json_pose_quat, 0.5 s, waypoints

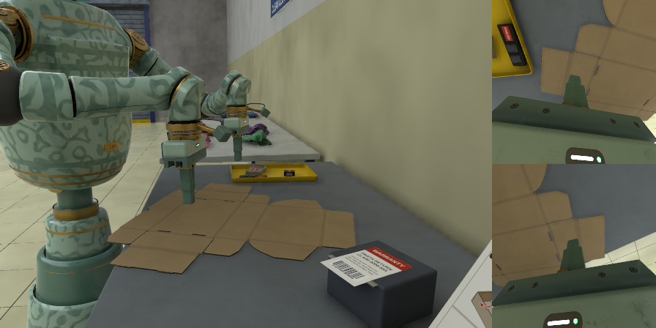R 489 -201 120, 2 0 -100, 11 -99 0, 0. L 451 196 121, 2 -1 -100, 7 -100 1, 0. Base. Camera 826 -831 353, -31 92 -23, 95 32 0
{"right": {"position": [0.489, -0.201, 0.120], "rotation": [0.001, 0.998, 0.056, 0.009], "gripper": 0.000}, "left": {"position": [0.451, 0.196, 0.121], "rotation": [0.006, 0.999, 0.037, 0.012], "gripper": 0.000}, "base": [0.000, 0.000, 0.000]}

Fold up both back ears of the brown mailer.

{"right": {"position": [0.538, -0.226, 0.037], "rotation": [0.001, 0.996, 0.071, 0.045]}, "left": {"position": [0.506, 0.230, 0.036], "rotation": [0.005, 0.999, 0.005, 0.047]}}
